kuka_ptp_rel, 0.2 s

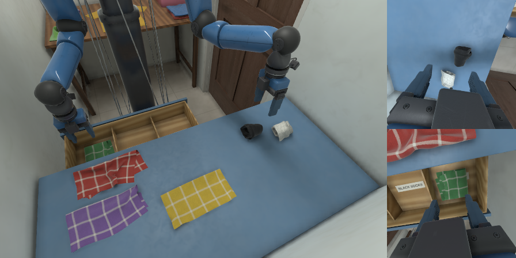R joints 18 -18 105 0 -88 -18, 308 -290 823, 0 0 -100, 0 -100 0, 56. L joints 19 17 91 4 -100 -113, 541 362 957, 14 -2 -99, -99 8 -14, 79. Torso joints 789. Base. Camera 872 -85 1444, -55 27 -79, 41 91 2

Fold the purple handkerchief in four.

R: PTP_REL {A1 0.22, A2 2.75, A3 3.39, A4 0.00, A5 -6.14, A6 -0.26}
R: GRIP(53.1)
